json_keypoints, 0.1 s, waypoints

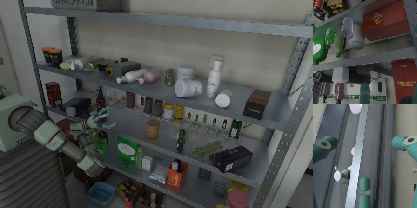R 404 -362 1193, 47 -77 42, 82 21 -53, 88, tips 0 -52 147, 45 26 146, -45 26 146. L 326 395 1026, 46 -25 -85, 2 96 -27, 142, tips 0 82 147, 71 -41 147, -71 -41 147. Base. Camera -375 -1022 1766, 81 38 -44, 45 -89 5
{"right": {"points": [347.1, -269.3, 1142.3, 359.2, -373.4, 1221.7, 447.8, -350.9, 1164.7], "thumb": [0.0, -52.2, 146.7], "index": [44.7, 25.7, 146.4], "middle": [-44.9, 26.0, 146.4]}, "left": {"points": [270.7, 424.3, 1128.2, 328.0, 472.9, 1004.4, 324.9, 316.7, 1047.7], "thumb": [0.0, 82.0, 146.6], "index": [71.1, -41.0, 146.5], "middle": [-71.1, -41.0, 146.6]}, "base": [0.0, 0.0, 0.000]}

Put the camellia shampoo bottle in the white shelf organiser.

{"right": {"points": [343.6, -255.8, 1146.6, 350.1, -355.3, 1232.6, 439.6, -341.8, 1173.4], "thumb": [0.0, -52.4, 146.9], "index": [45.0, 25.9, 146.4], "middle": [-44.8, 26.0, 146.6]}, "left": {"points": [270.1, 424.6, 1128.0, 328.0, 473.0, 1004.5, 324.5, 316.9, 1047.9]}, "base": [0.3, -0.2, 0.000]}
